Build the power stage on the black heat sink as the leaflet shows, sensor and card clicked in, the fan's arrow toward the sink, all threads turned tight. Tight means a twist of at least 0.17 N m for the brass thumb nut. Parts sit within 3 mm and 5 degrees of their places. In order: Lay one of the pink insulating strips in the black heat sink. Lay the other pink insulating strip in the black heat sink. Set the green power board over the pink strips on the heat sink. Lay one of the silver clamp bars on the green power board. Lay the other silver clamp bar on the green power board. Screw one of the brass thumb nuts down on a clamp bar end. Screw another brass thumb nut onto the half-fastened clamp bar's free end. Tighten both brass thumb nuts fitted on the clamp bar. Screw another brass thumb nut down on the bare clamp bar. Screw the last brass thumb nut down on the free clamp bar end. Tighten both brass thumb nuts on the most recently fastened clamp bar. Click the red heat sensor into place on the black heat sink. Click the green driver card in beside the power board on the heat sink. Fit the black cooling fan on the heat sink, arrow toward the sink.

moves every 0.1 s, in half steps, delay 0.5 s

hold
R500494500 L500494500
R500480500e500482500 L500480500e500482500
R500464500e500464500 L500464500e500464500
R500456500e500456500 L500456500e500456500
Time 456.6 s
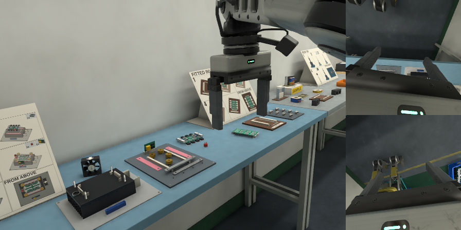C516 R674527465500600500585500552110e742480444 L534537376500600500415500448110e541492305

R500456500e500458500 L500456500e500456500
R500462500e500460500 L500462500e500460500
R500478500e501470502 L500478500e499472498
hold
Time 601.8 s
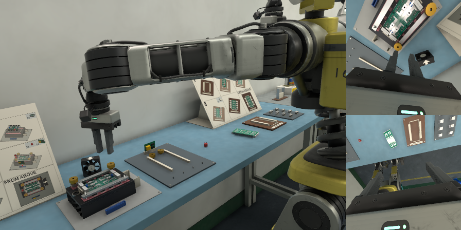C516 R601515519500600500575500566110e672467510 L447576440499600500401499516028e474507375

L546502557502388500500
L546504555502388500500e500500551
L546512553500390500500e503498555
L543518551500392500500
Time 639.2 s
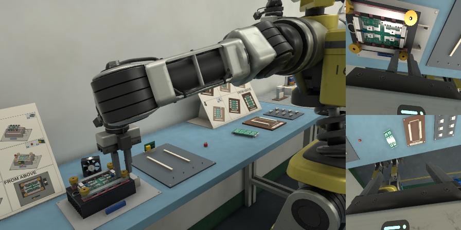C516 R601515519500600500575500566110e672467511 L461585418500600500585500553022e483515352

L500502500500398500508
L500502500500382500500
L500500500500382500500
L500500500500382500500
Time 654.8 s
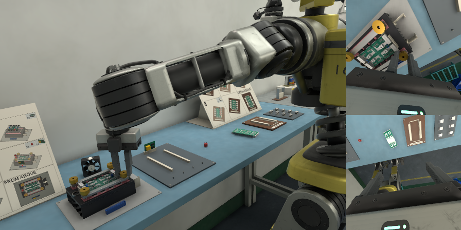C516 R601515519500600500575500566110e672467511 L461586418500600499593500464023e483516352

L498500500500618500500
L498500500500618500500
L498500500500618500500
L498500500500618500500
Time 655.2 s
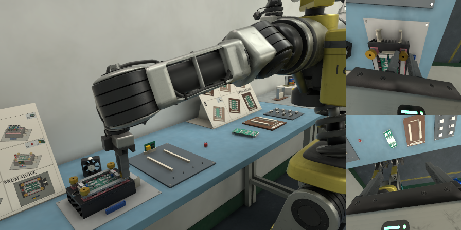C516 R601515519500600500575500566110e672467511 L461586418500600500530500405022e483516351

L500500500502618500500
L500500500502618500500
L500500500500618500500e498492500
L500500502500618500500
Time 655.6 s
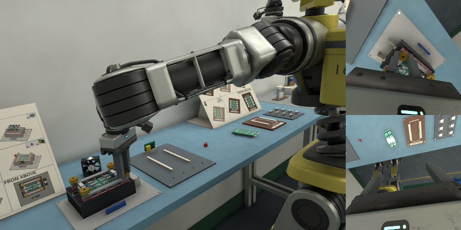C516 R601515519500600500575500566110e672467511 L461586418500600500454500411022e483516351

L500500502500618500500
L500500502500620500500
L500500500500620500500
L500500500500618500500
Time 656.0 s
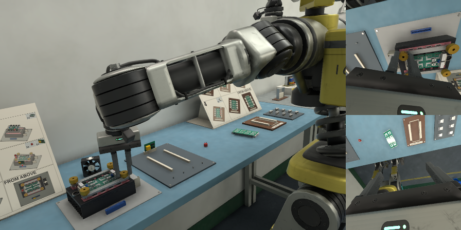C516 R601515519500600500575500566110e672467511 L461586418500600501400500492022e483515351

L500500500500618500500
L500500500500618500500
L500500500500618500500
L500500500500618500500
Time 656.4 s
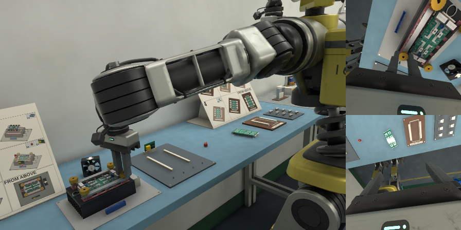C516 R601515519500600500575500566110e672467511 L461586418500600500432500573022e483515352

L500500500500618500500
L500500500500618500500
L500500500500610500500
L500500500500568500500
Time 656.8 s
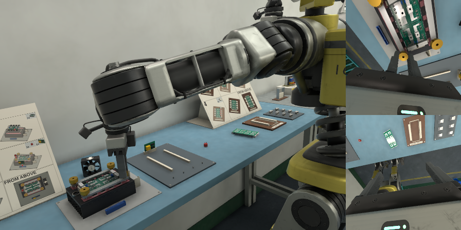C516 R601515519500600500575500566110e672467511 L461586418500600500514500599022e483515352

L500500500500524500500
hold
hold
L500500500500450500510
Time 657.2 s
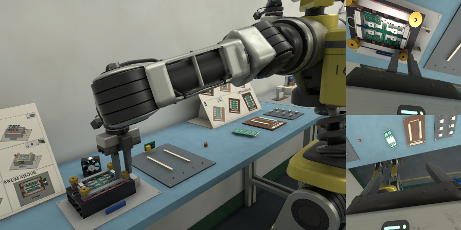C516 R601515519500600500575500566110e672467511 L461586418500600499585500552022e483515352

L500500500500400500508e498492500
L500500500500382500500
L500500500500382500500
L502500500500382500500
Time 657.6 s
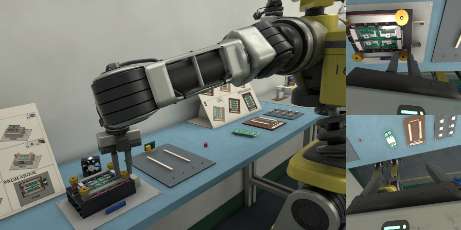C516 R601515519500600500575500566110e672467511 L461586418500600499590500543022e483515352

L500500500500382500500
L500500500500382500500
L500500500500382500500
L500500500500382500500
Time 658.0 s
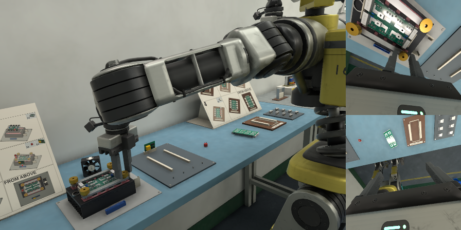C516 R601515519500600500575500566110e672467511 L461586418500600499540500591030e483514352

L500500500500382500500
L500500500500382500500
L500500500500382500500
L500500500500382500500
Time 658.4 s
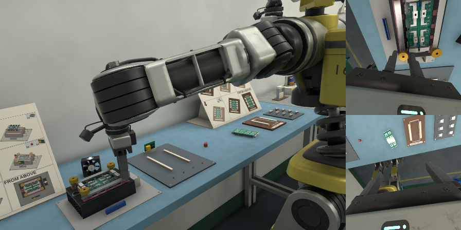C516 R601515519500600500575500566110e672467511 L461586418500600500454500589030e483515352

L500500500500382500500
L500500500500382500500
L500500500500382500500
L500500500500382500500
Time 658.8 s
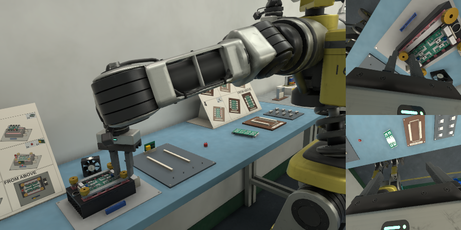C516 R601515519500600500575500566110e672467511 L461586418500600501400500508030e483515351

L500500500500382500500e499498502
L500500500500382500500
L498500500500382500500
L500500500500382500500
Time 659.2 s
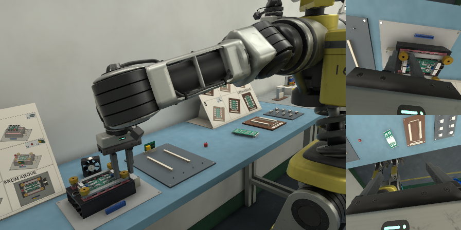C516 R601515519500600500575500566110e672467511 L461586418499600500432500427030e483516351

L500500500500382500500
L500500500500382500500
L500500500500382500500
L502500500500382500500
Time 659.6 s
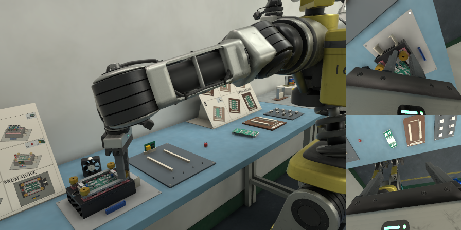C516 R601515519500600500575500566110e672467511 L461586418499600500503500400030e483516351

L500500500500390500500e500494498
L500500500500432500500
hold
hold
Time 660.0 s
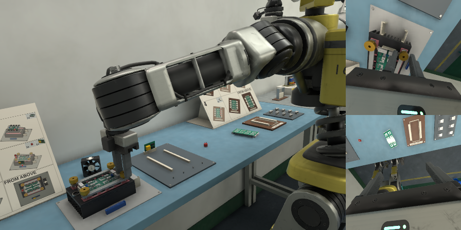C516 R601515519500600500575500566110e672467511 L461586418500600499586500450030e483517352

L500500500500500502500
hold
hold
L500500500500550498480
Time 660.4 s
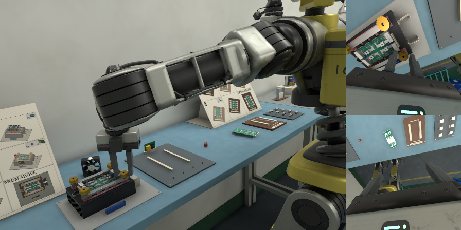C516 R601515519500600500575500566110e672467511 L461586418500600499600500500030e483516352

L500500500500600498500
L500500500500616500500
L500500500500618500500
L500500500500618500500
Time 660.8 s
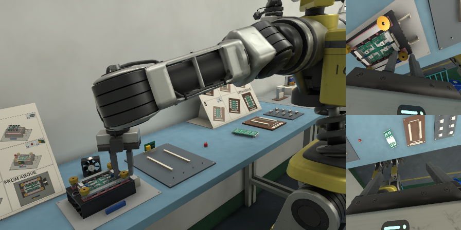C516 R601515519500600500575500566110e672467511 L461586418500600499600500500030e483516352

L500500500502618500500
L500500500500618500500
L500500500500618500500
L500500500500620500500
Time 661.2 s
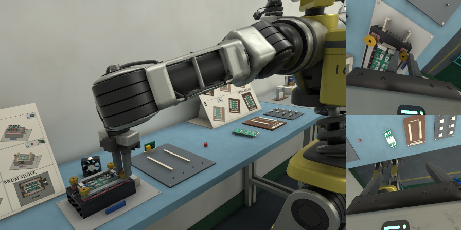C516 R601515519500600500575500566110e672467511 L461586418500600499577500436023e483516352

L500500500500620500500
L500500500500618500500
L500500500500618500500
L500500500500618500500
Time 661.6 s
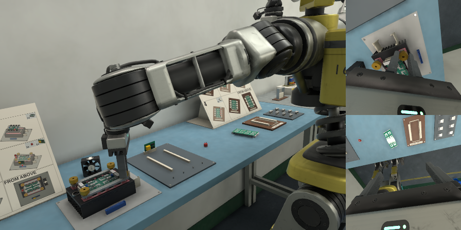C516 R601515519500600500575500566110e672467511 L461586418499600500486500401023e483516351

L500500500500618500500e498492500
L500500500500620500500
L500500500500620500500
L500500500500620500500
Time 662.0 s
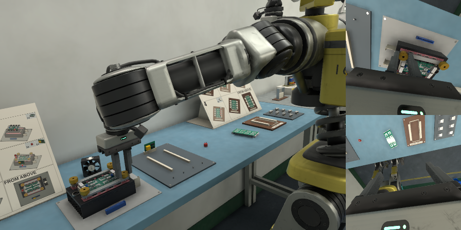C516 R601515519500600500575500566110e672467511 L461586418500600501414500449023e483516351

L500500500500620500500
L500500500500620500500
L500500500500620500500
L500500500500620500500
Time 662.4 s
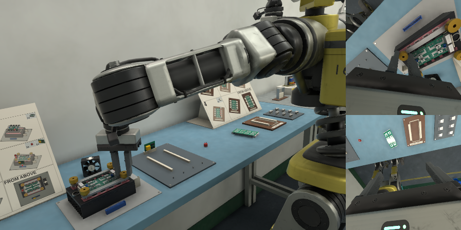C516 R601515519500600500575500566110e672467511 L461586418500600501403500525023e483515351

L500500500500610500500
L502500500500570500500
hold
L500500500
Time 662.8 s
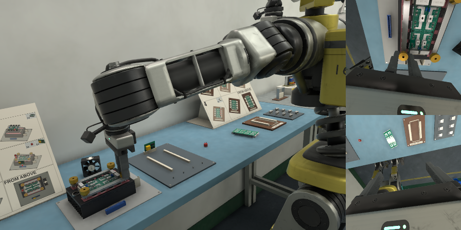C516 R601515519500600500575500566110e672467511 L461586418501600500469500595023e483515352

hold
L500500500500508500500
L500500500500540500500
L500500500500566500500
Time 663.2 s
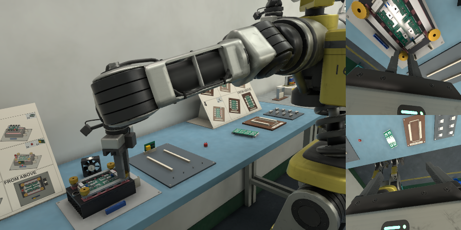C516 R601515519500600500575500566110e672467511 L461586418501600500522500598023e483515352

L500500500500550500500
L500500500500520500500
hold
hold
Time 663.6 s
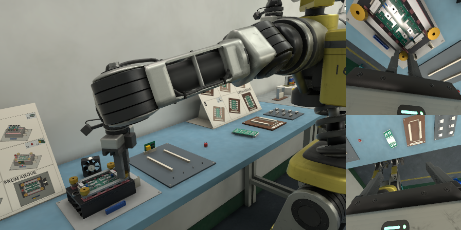C516 R601515519500600500575500566110e672467511 L461586418501600500534500594023e483515352

L500500500500540500500
L500500500500572500500
L500500500500552500500
L500500500500518500500
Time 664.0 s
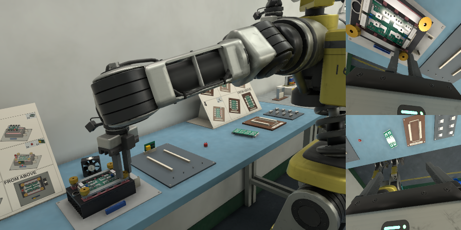C516 R601515519500600500575500566110e672467511 L461586418500600499554500584023e483515352

hold
hold
L500500500500502500510
L500500500500502500508
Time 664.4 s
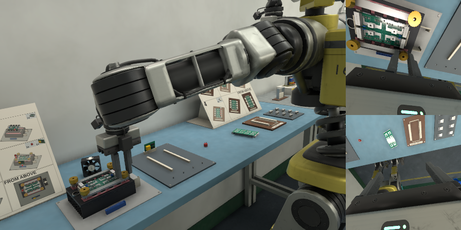C516 R601515519500600500575500566110e672467511 L461586418500600499579500562023e483515352

hold
hold
L500494500500474500500
L500484500500428500500
L498478499500396500500
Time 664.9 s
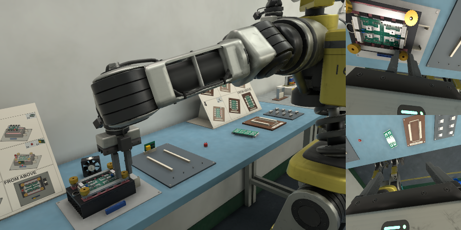C516 R601515519500600500575500566110e672467511 L461586418500600499580500561024e483515352

L493480496500388500500
L489484490500386500500e502484491
L485486487500386500500
L482488486500386500500
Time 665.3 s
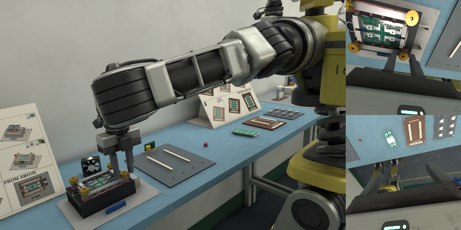C516 R601515519500600500575500566110e672467511 L461585418500600499575500566033e483515352

L484494483500388500500
L482496484500388500500
L482496484500386500500
L482496486500386500500
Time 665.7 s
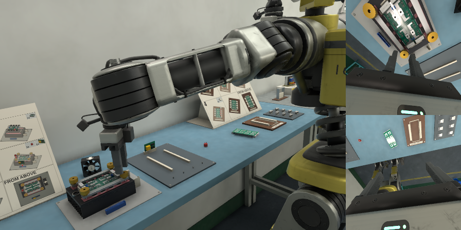C516 R601515519500600500575500566110e672467511 L459581417500600500492500600030e484512350

L482498486500388500500
L482500484500388500500
L482500484500386500500
L482500484500386500500
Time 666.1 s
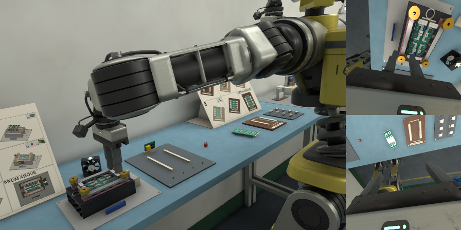C516 R601515519500600500575500566110e672467511 L455579413500600501419500559030e485511348

L480500484500386500500
L482500484500388500500
L482500484500388500500
L482502484500386500500
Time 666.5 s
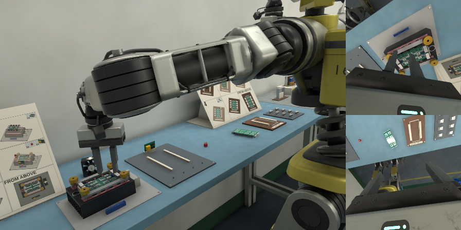C516 R601515519500600500575500566110e672467511 L451579410500600501403500477030e485510347

L482502484500386500500
L482502484500388500500
L482504484500388500500
L484506485500386500500
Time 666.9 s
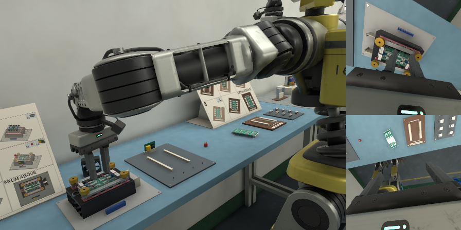C516 R601515519500600500575500566110e672467511 L447579406499600500454500411030e486510347

L484508485500386500500
L485512487500388500500
L490518492500388500500
L495522495500386500500
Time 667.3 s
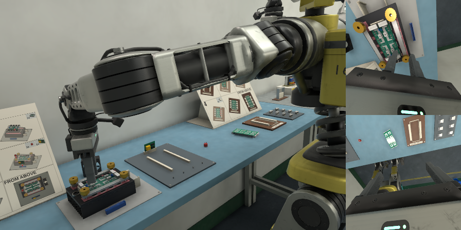C516 R601515519500600500575500566110e672467511 L444579403500600500528500404030e486510346

L497524497498386500500e495500505
L498518499499412502500
L499506502500458502500
L502502500
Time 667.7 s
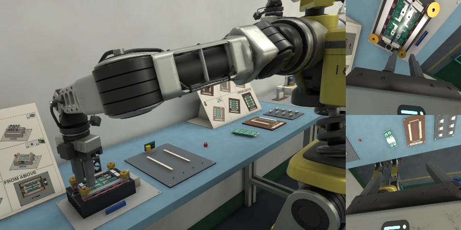C516 R601515519500600500575500566110e672467511 L440581400500600500595500469030e485511347

hold
hold
L500500500500502500480
hold
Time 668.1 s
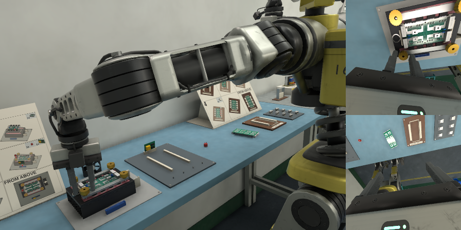C516 R601515519500600500575500566110e672467511 L439586399500600499592500539030e485511348

L500500500500500500500
hold
L500500500500526500500
L500500500500574500500
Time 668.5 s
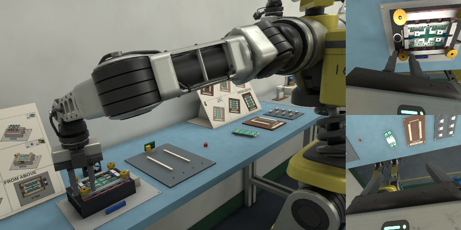C516 R601515519500600500575500566110e672467511 L439586399500600499592500540029e485511348

L500500500500608500500
L500500500500618500500
L500500500500618500500
L500500500500618500500
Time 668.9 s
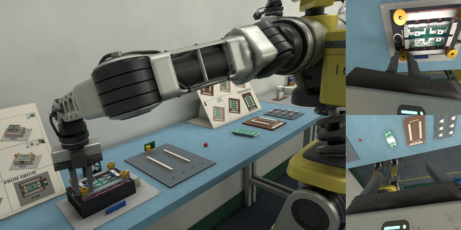C516 R601515519500600500575500566110e672467511 L439586399500600499595500533022e485511348

L500500500500618500500
L500500500500618500500
L500500500500618500500
L500500500500618500500
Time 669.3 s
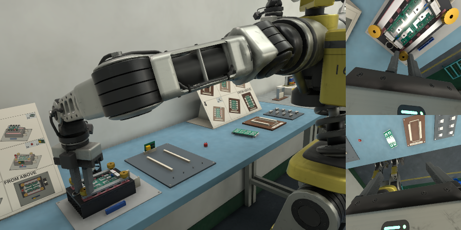C516 R601515519500600500575500566110e672467511 L439586399500600500587500450022e485511348

L500500500500618500500
L502500500500618500500
L502500500500618500500
L502500500500620500500
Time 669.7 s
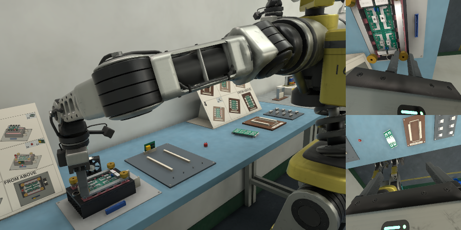C516 R601515519500600500575500566110e672467511 L439586399499600500515500401022e485511347

L502500500500620500500
L502500500500620500500
L500500502500620500500
L500500502500618500500
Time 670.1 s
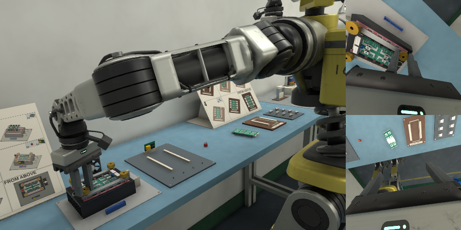C516 R601515519500600500575500566110e672467511 L439586399499600501433500426022e485511347

L500500502500618500500
L502500500500620500500
L500500500500620500500
L500500500500620500500
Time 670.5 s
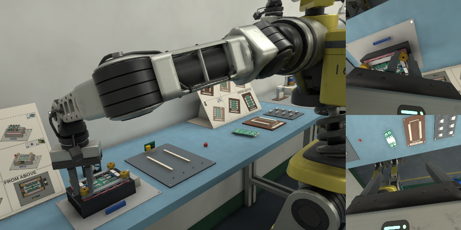C516 R601515519500600500575500566110e672467511 L439586399500600501400500496023e485511347

L500500500500592500500e498494500
L500500500500544500500
hold
L500500500500502500500
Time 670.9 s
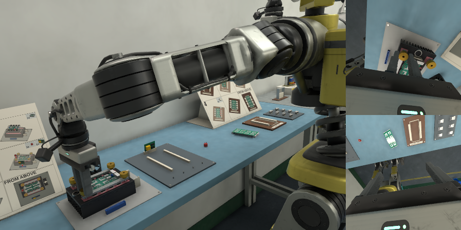C516 R601515519500600500575500566110e672467511 L439586400501600501434500575024e485512347

hold
L500500500500522500500
L500500500500558500500
L500500500500564500500
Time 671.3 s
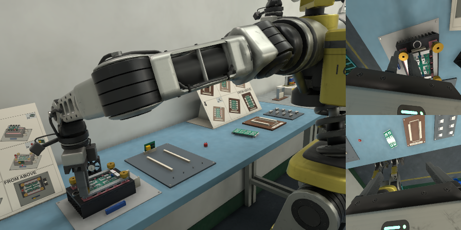C516 R601515519500600500575500566110e672467511 L439586399501600500481500598023e485511348

L500500500500534500500
hold
hold
L500500500500502500510
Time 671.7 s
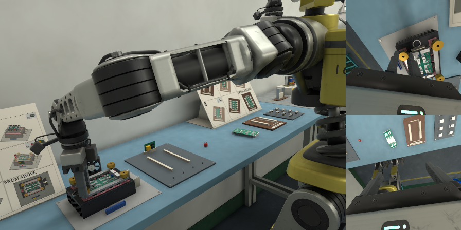C516 R601515519500600500575500566110e672467511 L439586399501600500502500600023e485511348

L500500500500500500508
L500496500500494500500
L503478503500464500500
L508458508500428500500
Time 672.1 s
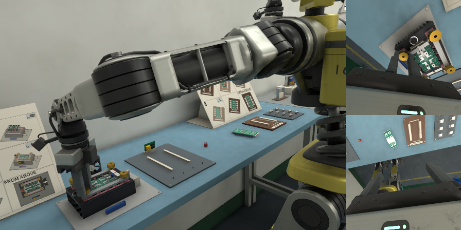C516 R601515519500600500575500566110e672467511 L439586399501600500516500599023e485511348

L524460521500406500500
L541472535500398500500
L549486542500394500500
L550494544500392500500
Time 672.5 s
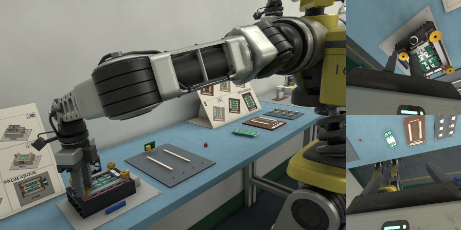C516 R601515519500600500575500566110e672467511 L440584400501600500505500600031e485511347

L552502545500390500500
L550506546500392500500
L545516541500392498500
L539528534500396498500
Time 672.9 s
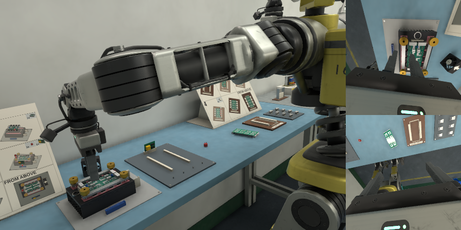C516 R601515519500600500575500566110e672467511 L446578405500600500443500582031e486510346

L523536519500412500500e493510514
L508536506500432500500
L500522500502462500500
hold
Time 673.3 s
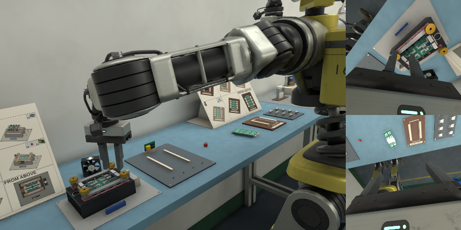C516 R601515519500600500575500566110e672467511 L458579416500600500400500504031e484513350

L500500500500498500500
L500500500
hold
hold
